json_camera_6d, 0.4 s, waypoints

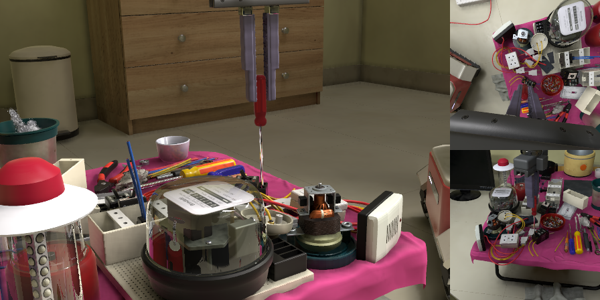R 50 -82 767, 4 96 28, -98 9 -15, 15. Camera 307, -3 -96 -27
{"arm": {"position": [0.050, -0.082, 0.767], "rotation": [0.170, 0.269, -0.948, -0.985, 0.087, -0.152], "gripper": 0.015}}

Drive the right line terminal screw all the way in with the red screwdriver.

{"arm": {"position": [0.047, -0.079, 0.768], "rotation": [-0.600, 0.243, -0.762, -0.799, -0.137, 0.585], "gripper": 0.006}}
